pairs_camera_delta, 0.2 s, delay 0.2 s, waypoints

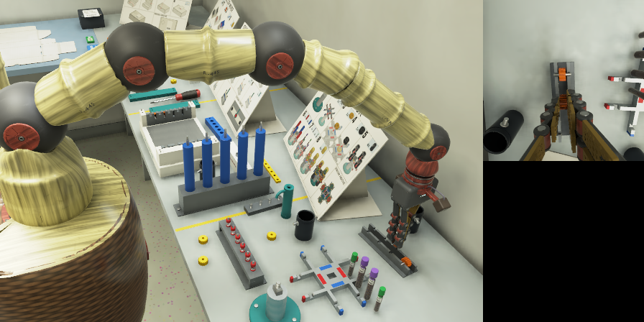R 392 185 1137, -3 81 59, -88 26 -40, 11. Base. Camera 886, 3 -81 -59

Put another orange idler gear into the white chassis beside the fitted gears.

position x=-19 y=-96 z=-45 rotation rx=+0.0 ry=-0.6 rz=+0.1 grip=-3 | base forward=+0 left=+0 turn_left=+0.0
